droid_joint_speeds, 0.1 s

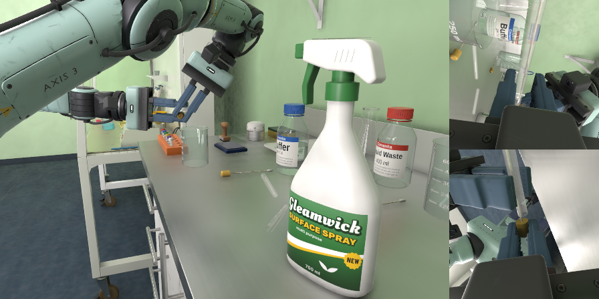R joints 9 45 16 43 0 105 -24, 473 -175 149, -28 50 -82, 39 -72 -57, 13. L joints 26 68 70 95 4 4 3, 520 -144 146, 39 -92 -9, 4 -8 100, 22. Torso joints 333. Camera -85 -548 240, 87 43 -25, 44 -90 -1

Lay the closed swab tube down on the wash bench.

[0.00, 0.00, 0.00, 0.00, 0.00, 0.00, 0.00, 1.00, 0.00, 0.00, 0.00, 0.00, 0.00, 0.00, 0.00, 0.76, 0.000]
